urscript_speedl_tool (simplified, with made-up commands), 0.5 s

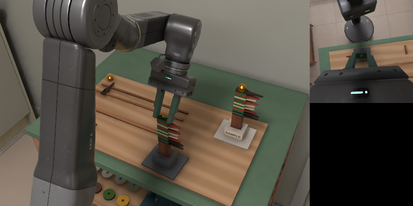R -5 636 670, -26 88 -39, -84 0 54, 32. Base. Camera 1655, -3 66 75, 100 4 0

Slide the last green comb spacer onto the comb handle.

speedl(in_tool([-0.001, -0.001, 0.001, 0.00, 0.00, 0.00]), a=5)
rq_move(146)
set_base([0.000, 0.000, 0.000])
